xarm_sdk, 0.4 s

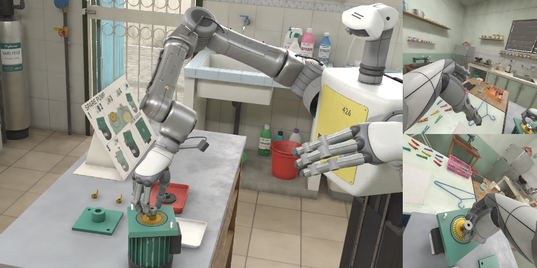R 628 9 178, 0 -1 -100, 82 57 0, 27, tips 15 29 134, 25 72 135, 7 72 135, -11 43 71. L 434 415 489, 53 -58 -62, -84 -43 -32, 104, tips 9 10 133, 25 -112 135, 7 -113 135, -11 -113 131. Base. Camera 856 1054 818, -29 -88 -38, -96 29 6
right.set_servo_cartesian([628.3, 9.3, 178.0, -179.8, 0.3, 125.0])
right.set_gripper_position(218)
right.move_thumb(15.1, 29.4, 134.4)
right.move_index(25.3, 72.3, 135.2)
right.move_middle(6.5, 72.2, 135.1)
right.move_ring(-10.6, 43.4, 70.9)
left.set_servo_cartesian([434.0, 415.3, 489.1, -152.5, -45.4, -83.6])
left.set_gripper_position(850)
left.move_thumb(8.8, 9.9, 133.1)
left.move_index(24.9, -112.5, 134.8)
left.move_middle(6.5, -112.5, 135.3)
left.move_ring(-11.4, -113.2, 131.3)
base.move(0.0, 0.0, 0.0)

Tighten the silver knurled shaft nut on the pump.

right.set_servo_cartesian([629.4, 8.6, 178.3, -179.7, 0.1, 124.4])
right.set_gripper_position(175)
right.move_thumb(16.0, 33.4, 134.4)
right.move_index(25.3, 69.3, 135.2)
right.move_middle(6.5, 69.2, 135.1)
right.move_ring(-10.6, 43.4, 71.0)
left.set_servo_cartesian([433.9, 415.2, 489.2, -152.5, -45.4, -83.6])
